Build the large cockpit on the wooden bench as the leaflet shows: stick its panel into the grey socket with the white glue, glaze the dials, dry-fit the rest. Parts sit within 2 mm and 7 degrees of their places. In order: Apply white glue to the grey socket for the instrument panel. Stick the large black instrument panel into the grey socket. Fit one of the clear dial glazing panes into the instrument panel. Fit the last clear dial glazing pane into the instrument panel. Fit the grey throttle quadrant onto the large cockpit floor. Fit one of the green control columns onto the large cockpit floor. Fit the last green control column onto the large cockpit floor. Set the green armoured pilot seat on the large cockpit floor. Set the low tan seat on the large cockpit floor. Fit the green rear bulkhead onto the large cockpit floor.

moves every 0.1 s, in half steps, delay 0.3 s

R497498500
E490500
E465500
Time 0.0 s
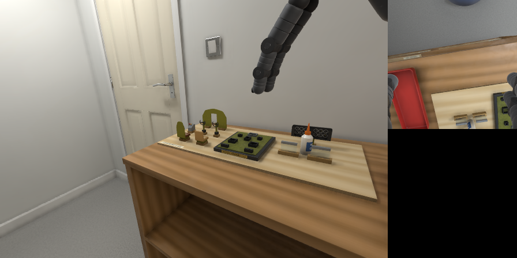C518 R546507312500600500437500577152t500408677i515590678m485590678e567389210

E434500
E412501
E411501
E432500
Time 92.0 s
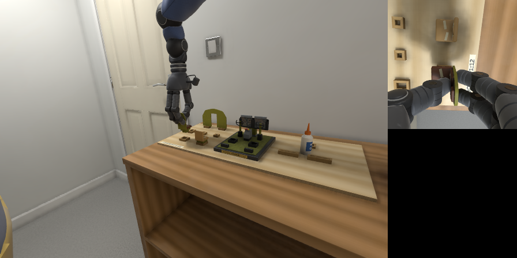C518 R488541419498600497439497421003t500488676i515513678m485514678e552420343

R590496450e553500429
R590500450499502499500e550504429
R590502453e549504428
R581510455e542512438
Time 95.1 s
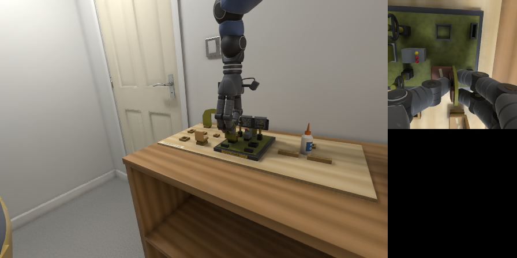C518 R530548396496600497436495423007t500486677i515515678m485515678e578422308

hold
hold
hold
hold
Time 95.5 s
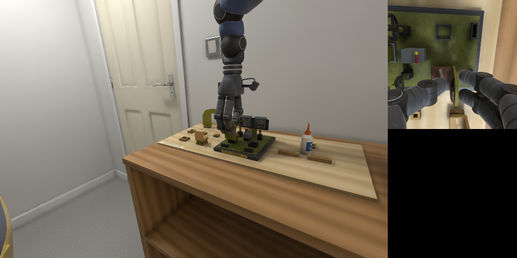C518 R530548396496600497436495423017t500480677i515519678m485520678e578423308

hold
R499482499
R499468499
R497458500
R496460499e493478496
R494460500
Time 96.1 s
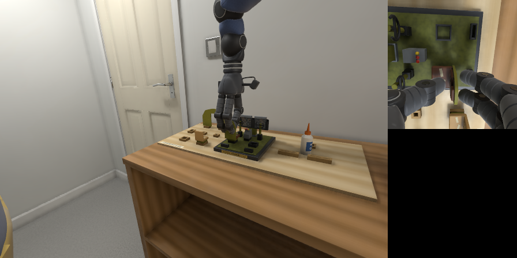C518 R530546396496600497436495423019t500478677i515520678m485520678e578422308

R487462505
R464474513
R437488523499498499500
R415504532497496497500e463500569
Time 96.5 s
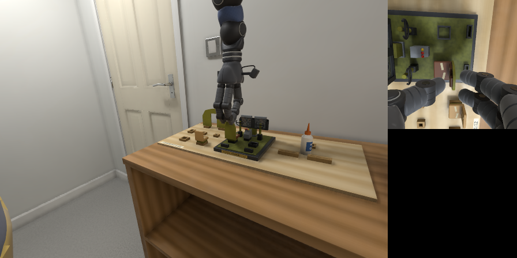C518 R530538396496600497436495423019t500478677i515520678m485520678e576417306

R408516534499496499500e460508575
R415524530499496499500e464514568
R429528524500496500500e471522558
R450530516e480524542
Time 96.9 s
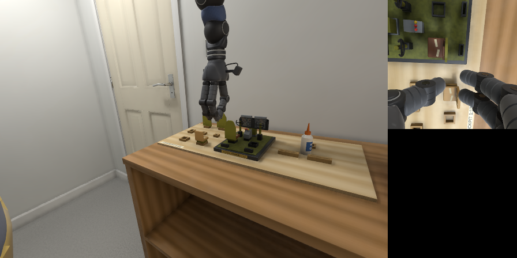C518 R516537401497600496437495422019t500478677i515520678m485520678e571415315

R466532510
R482520505
hold
R497496500
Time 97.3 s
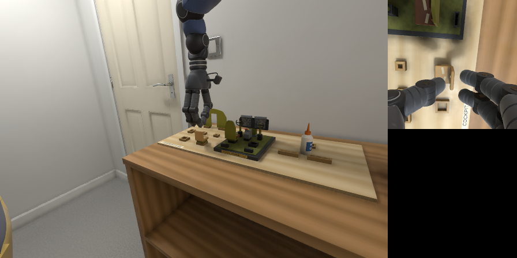C518 R503544406497600496439495421019t500478677i515520678m485520678e564419329

hold
R499500499
R499510499501498499500
R501522499
R499526499
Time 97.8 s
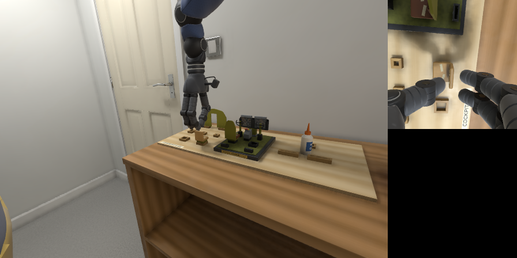C518 R502545407497600496439495421019t500478677i515520678m485520678e564420329

R499526499
R499520499
R499516499
R497508500
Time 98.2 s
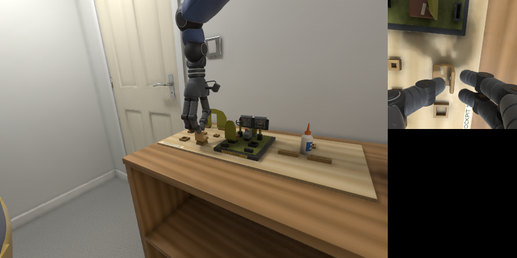C518 R502550407498600496440496420019t500478677i515520678m485520678e564423330

hold
hold
hold
Rt500505500i500495500m500496500
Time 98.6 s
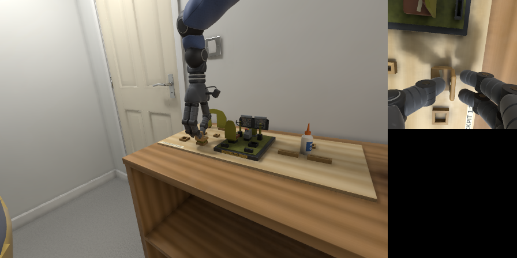C518 R503553407498600496440496420019t500478677i515520678m485520678e564425331

hold
Rt500505500i500495500m500495500
Rt500505500i500495500m500495500
Rt500505500i500495500m500495500
Rt500505500i500495500m500495500
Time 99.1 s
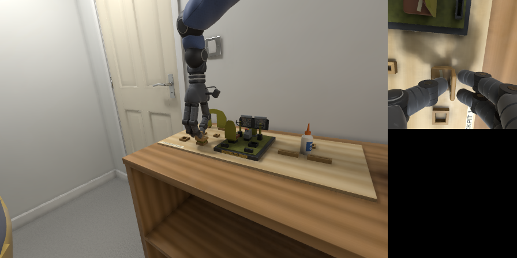C518 R503553407498600496440496420011t500483677i515516678m485517678e564425331

Rt500501500i500499500m500499500
Rt500504498i500497499m500498499
Rt500507496i500494497m500495497
Rt500510495i500492496m500493496
R499492499m500493497
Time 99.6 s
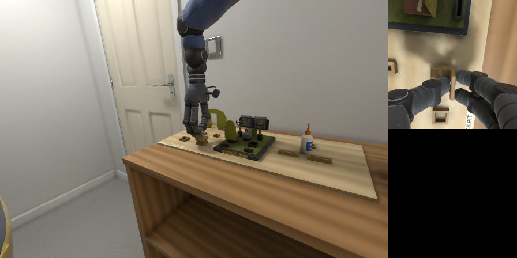C518 R503553407498600496440496420004t500486677i515513679m485513679e564425331

R497482500i500493497
R497468500
R499456499
R504436496e498460482
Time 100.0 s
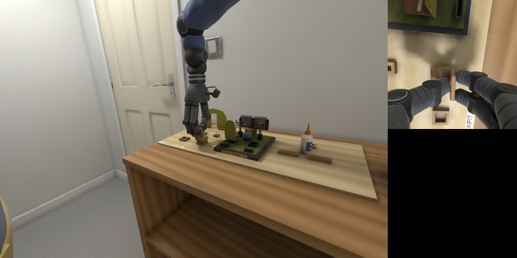C518 R503553407498600496440496420002t500487676i515512678m485513677e564424330

R514412491
R531400482
R551408471
R571426462e517442426
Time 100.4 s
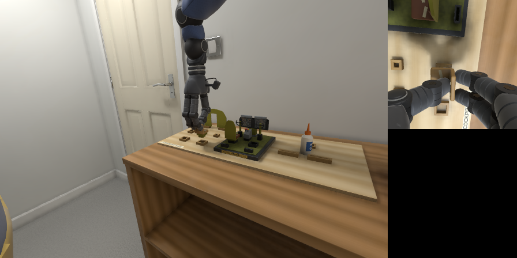C518 R503544406498600497440496420002t500487676i515512678m485513677e564419328

R586448455497502500500e514438420
R593468450e524462419
R596488450e537492420
R593512450
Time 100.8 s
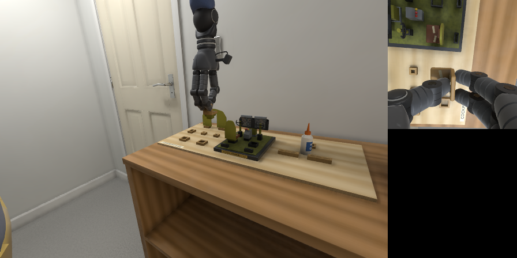C518 R514526401498600497440496420002t500487676i515512678m485513677e568407314

R586540455
R565562465501502499500
R542574476e535562480
R521574487
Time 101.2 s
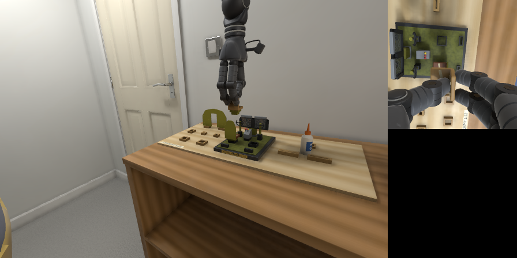C518 R534524390497600496439495421002t500487676i515512678m485513677e574403297

R508564494
R500542497
hold
R496500499
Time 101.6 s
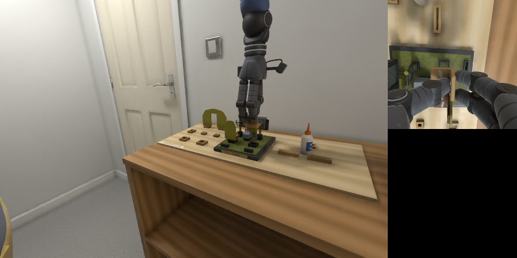C518 R545540384497600497438495421002t500487676i515512678m485513677e582416293

hold
hold
R497504500499502501500
R496510499
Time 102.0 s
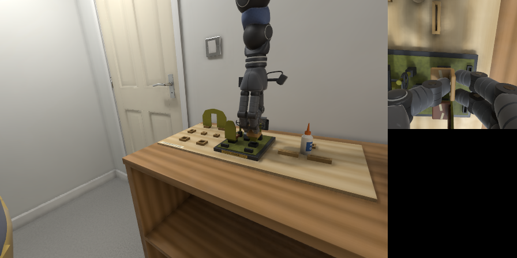C518 R545544384497600497438496421002t500487676i515512678m485513677e582417293

R497510497
R499508499500502500500
R497508500
R497508500
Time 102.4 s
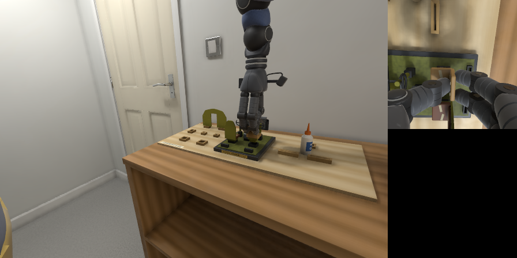C518 R545546384497600496438495422002t500487676i515512678m485513677e582419293

R497508500
R497508500
hold
hold
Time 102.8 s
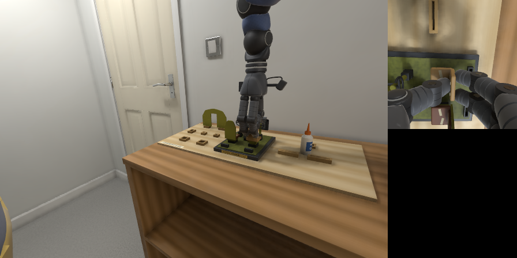C518 R545549384496600496437495423002t500487676i515512678m485513677e583420294

R499500499t500506498i500494498m500495498
Rt500502499i500498499m500498499
Rt500499500i500501500m500501500
Rt500498500i500502500m500502500
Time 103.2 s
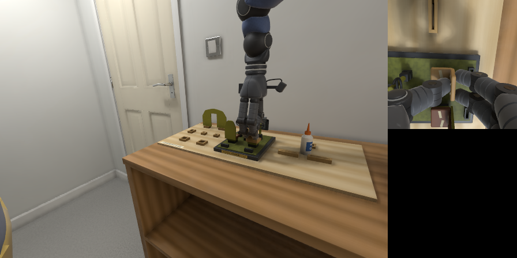C518 R545549384496600496437495423002t500488676i515512678m485513677e583421294

Rt500497500i500503500m500503500
Rt500496500i500504500m500504500
Rt500495500i500505500m500505500
Rt500495500m500503500
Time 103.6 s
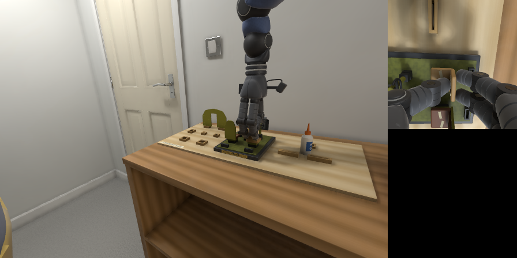C518 R545550384496600496437495423006t500486676i515514678m485515678e583421294

hold
hold
hold
hold
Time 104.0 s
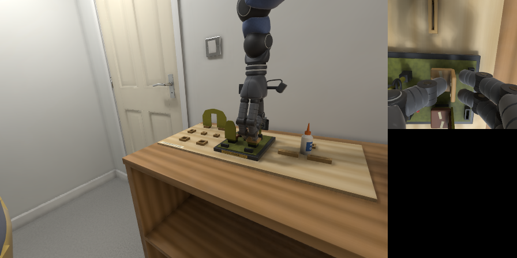C518 R545550384496600496437495423016t500480676i515519678m485519678e583421294

R497482500
R497464500
R494450503e493474493
R493446510e489472500
R486444536e481472523
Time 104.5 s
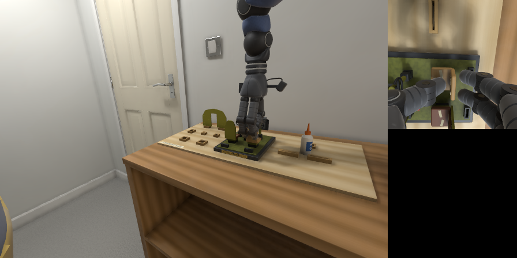C518 R545548384496600496437495423017t500479676i515519678m485519678e583421294

R477446563500498500500e472476550
R467460585e461482573
R465474593
R465484596
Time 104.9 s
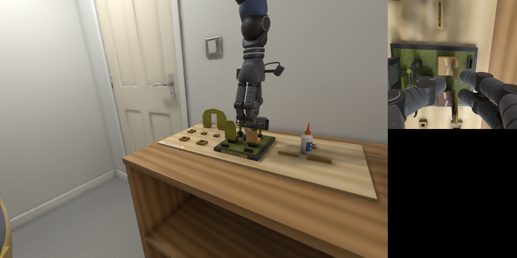C518 R543535391496600497437495422018t500479676i515519678m485519678e578413298

R464486597
R464490597501498499500
R464490597e442504588
R464490597e438504587
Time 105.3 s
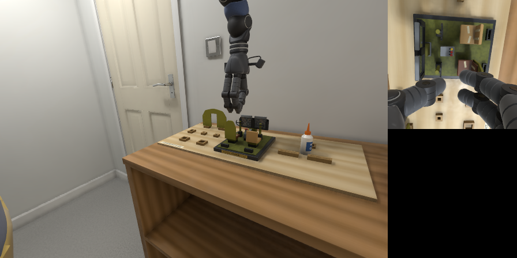C518 R537532409496600496438494422018t500479676i515519678m485519678e571411311

R462488599
R464490597501498499500
R465494596
R469504586
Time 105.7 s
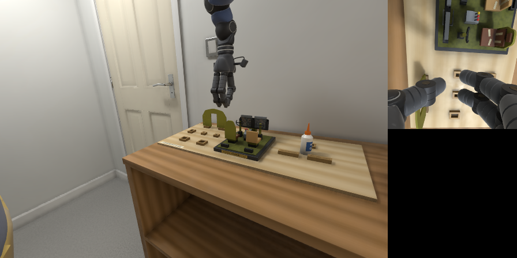C518 R530530430496600495438494422018t500479676i515519678m485519678e559411330

R474514572503500497500
R480524547
R487532526
R493522510
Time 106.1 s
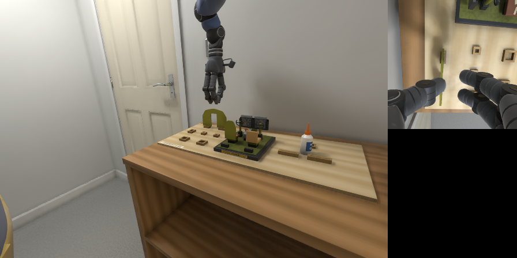C518 R523531451497600495439494421018t500479676i515519678m485519678e542416350

hold
hold
hold
R500510500
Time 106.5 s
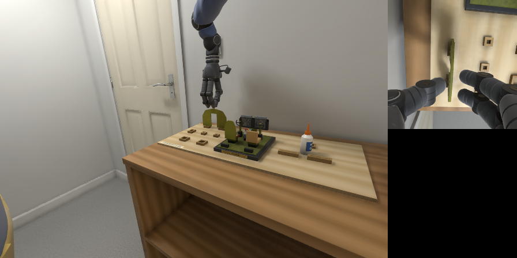C518 R522536455498600496439495421018t500479676i515519678m485519678e540419354

R501522499
R500528497
R499524499
R499518499
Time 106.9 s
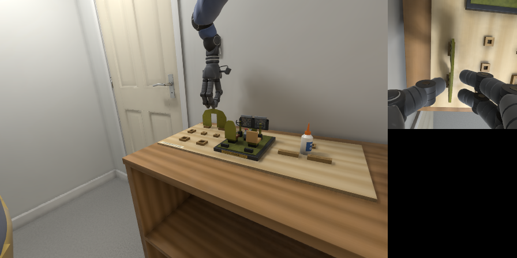C518 R522537455498600496439495421018t500479676i515519678m485519678e540420354

R496514499
R496508499
hold
hold
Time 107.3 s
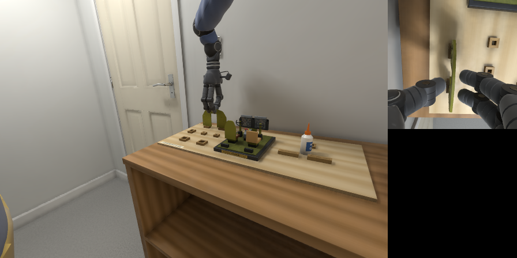C518 R522543455498600496439495421018t500479676i515519678m485519678e541424354

hold
Rt500504500i500495500m500496500
hold
Ri500495500
Rt500504500i500495500m500496500
Ri500495500m500496500
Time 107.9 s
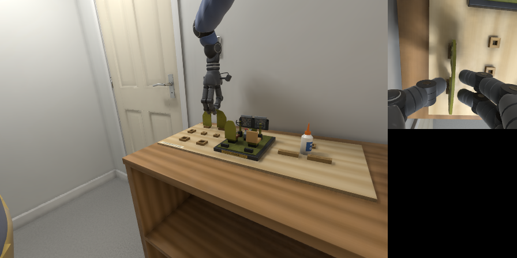C518 R522543455498600496439496421014t500481676i515517678m485518678e541424354

Rt500504500i500495500m500496500
Rt500504500i500495500m500496500
Rt500499501i500499500m500496501
Rm500496500
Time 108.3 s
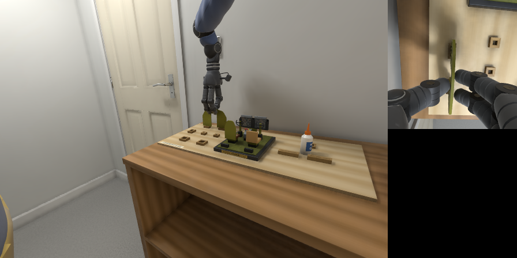C518 R522543455498600496439496421004t500485676i515511678m485513678e541424354

R499498499t500502499i500497499m500500499
Rt500507497i500494498m500498498
Rt500511496i500492497m500496498
R497492500t500511496i500492497m500494498e494498503
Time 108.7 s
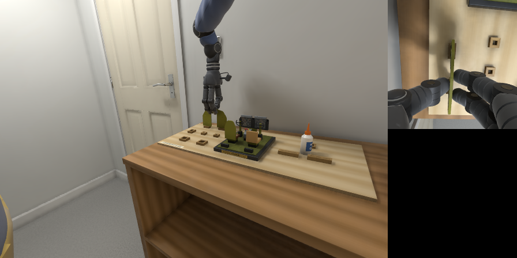C518 R522543455498600496439496421002t500485677i515510678m485510678e541424354

R497482500t500509496e493492502
R497470497e494488500
R497460494e497482494
R501448479
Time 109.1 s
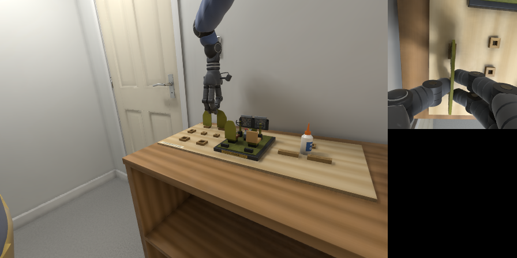C518 R522543455498600496439496421000t500488676i515509678m485510678e541424354

R505438450
R510436425
R513442410
R512450402499500501500
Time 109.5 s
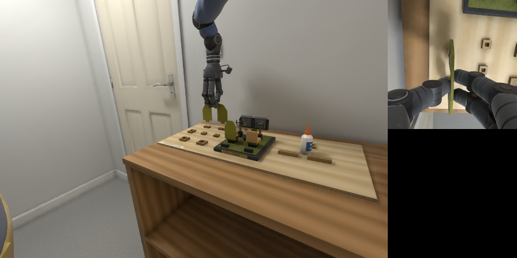C518 R523533450498600496439496421000t500488676i515509678m485510678e544416349

R511456401
R511456401e548470419
R511456401e533452418
R512458399e524442416
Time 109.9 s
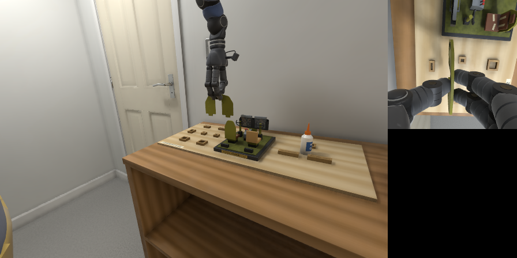C518 R526522430498600497439497421000t500488676i515509678m485510678e556407331

R512464396496502502500e531458414
R512478396e538480415
R514494398
R513516408
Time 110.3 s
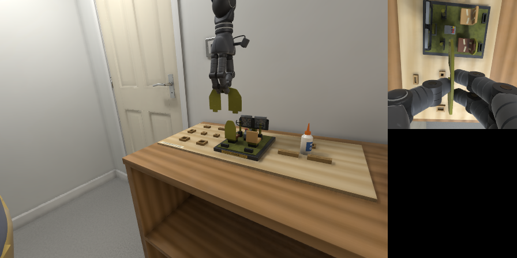C518 R528515411498600497439497421000t500488676i515509678m485510678e562399316

R509542420
R505562439
R503572459
R501570479
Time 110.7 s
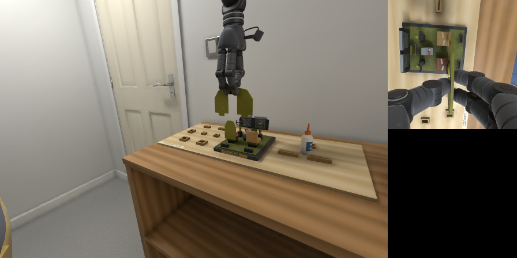C518 R531516391497600497438496421000t500488676i515509678m485510678e570396298

R500560489
R497538494
R497516497
hold
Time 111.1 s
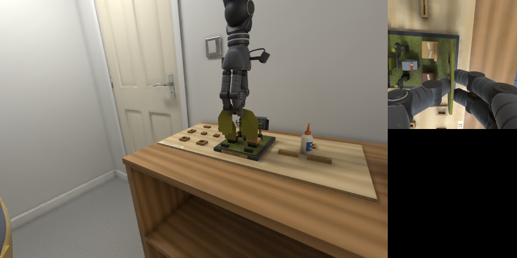C518 R532531383497600496438495422000t500488676i515509678m485510678e576405295

hold
R494498500500504503500
R493502502499508504500
R494504500497506503500
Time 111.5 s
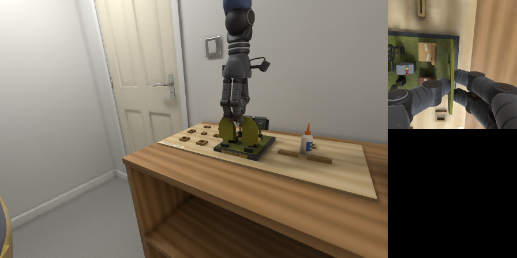C518 R532535383497600496438495422000t500488676i515509678m485510678e578409295

R496504499
R496506499
R497506500
R499508499
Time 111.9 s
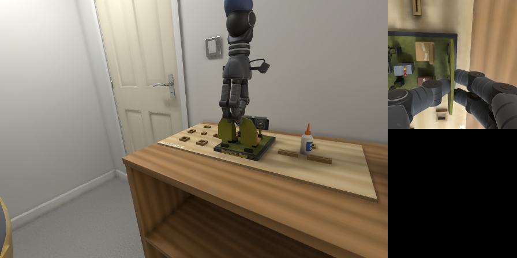C518 R532536383495600495436492424000t500488676i515509678m485510678e578410296

R499508499
R497510500
R497508500
hold
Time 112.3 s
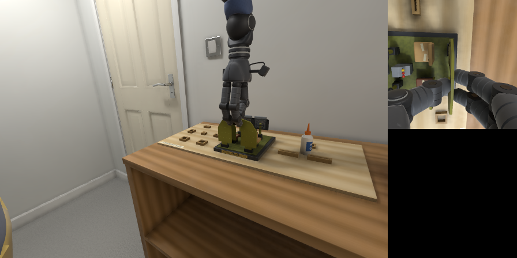C518 R532538383495600495436492424000t500488676i515509678m485510678e578411296

hold
hold
R497500500t500506498i500494498m500495498
Rt500502499i500498499m500498499
Rt500499500i500501500m500501500
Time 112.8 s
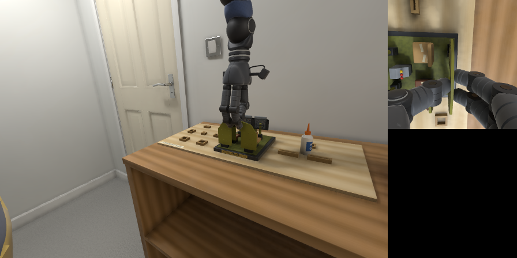C518 R532540383495600495436492424000t500488676i515509678m485510678e579412297

Rt500498500i500502500m500502500
Rt500497500i500503500m500504500
Rt500496500i500504500m500504500
R496496499t500494500i500508500m500506500
Rt500497500
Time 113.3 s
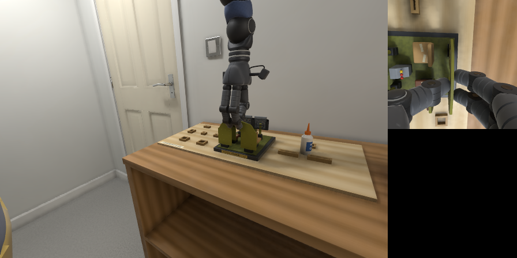C518 R532540383495600495436492424003t500486676i515511678m485512678e579413297

Rt500498500
hold
hold
hold
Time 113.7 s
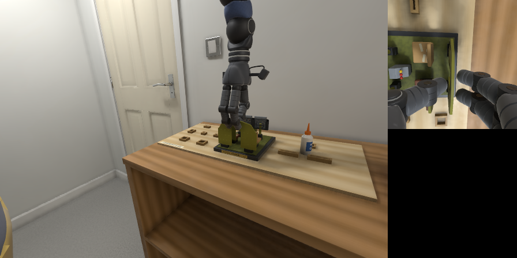C518 R532540383495600495436492424014t500481676i515517678m485517678e579413297

R497484500t500491500i500508500m500509500
R499468499t500483500i500516500m500517500
R501456499t500477500i500523500m500524500
R507452501t500474500i500526500m500526500
R530446506t500474500i500527500m500527500
